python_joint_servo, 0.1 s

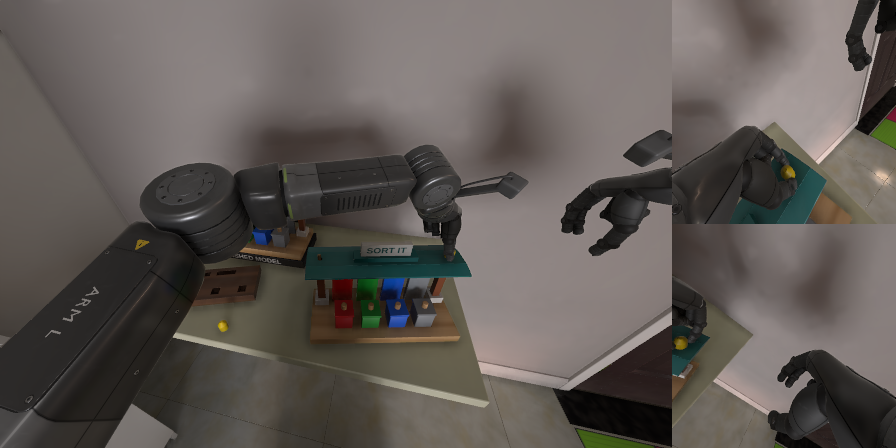R joints 129 81 -92 111 83 -89 38, 428 -416 261, 0 0 -100, 98 -18 0, 41, tips 15 19 125, 24 75 125, 6 75 125, -10 40 66, -22 39 60. L joints 109 -6 -91 72 85 -59 62, 481 -232 180, -17 -24 -96, -89 46 5, 8, tips 16 -31 124, 16 -62 125, 6 -45 63, -10 -43 56, -22 -42 51. Torso joints 255. Base. Camera 119 -1 501, 81 2 -58, 3 -100 0
right.servo_j([2.246, 1.407, -1.608, 1.932, 1.446, -1.560, 0.669])
right.gripper.move(0.041)
right.move_thumb(0.015, 0.019, 0.125)
right.move_index(0.024, 0.075, 0.125)
right.move_middle(0.006, 0.075, 0.125)
right.move_ring(-0.010, 0.040, 0.066)
right.move_little(-0.022, 0.039, 0.060)
left.servo_j([1.897, -0.103, -1.594, 1.255, 1.482, -1.029, 1.075])
left.gripper.move(0.008)
left.move_thumb(0.016, -0.031, 0.124)
left.move_index(0.016, -0.062, 0.125)
left.move_middle(0.006, -0.045, 0.063)
left.move_ring(-0.010, -0.043, 0.056)
left.move_little(-0.022, -0.042, 0.051)
torso.move(0.255)
base.move(0.000, 0.000, 0.000)

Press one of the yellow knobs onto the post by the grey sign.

right.move_little(-0.021, 0.039, 0.060)
left.servo_j([1.898, -0.104, -1.593, 1.254, 1.484, -1.030, 1.074])
left.gripper.move(0.010)
left.move_thumb(0.016, -0.029, 0.124)
left.move_index(0.016, -0.064, 0.125)
left.move_ring(-0.011, -0.043, 0.056)
left.move_little(-0.021, -0.041, 0.051)
